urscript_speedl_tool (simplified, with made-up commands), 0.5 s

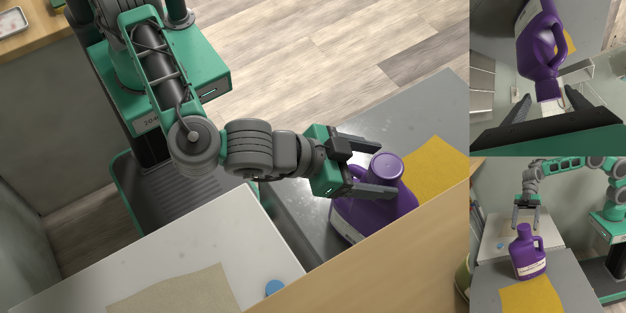R 191 726 407, 84 53 13, -15 0 99, 79. Camera 1007, -7 85 52, 100 8 0

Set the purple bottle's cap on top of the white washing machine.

speedl(in_tool([-0.001, 0.000, 0.022, 0.00, 0.00, 0.00]), a=5)
rq_move(71)
